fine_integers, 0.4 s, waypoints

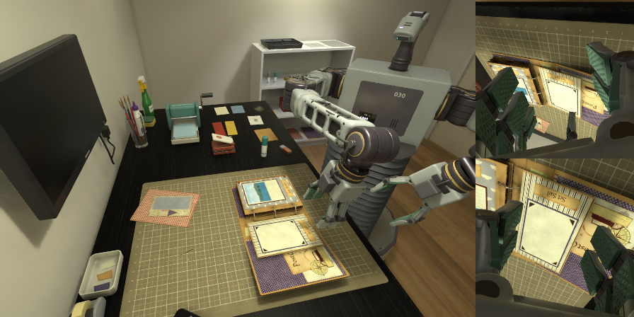R 689 -44 144, -2 -25 -97, 70 69 -19, 75. L 604 102 174, -6 -51 -86, 50 73 -47, 75. Camera 1170 17 626, -67 -45 -59, -56 83 0
68929,-4379,14419,11479,28148,-3629,7485,60413,10223,17397,7923,28459,-8091,7550

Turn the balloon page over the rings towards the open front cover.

done
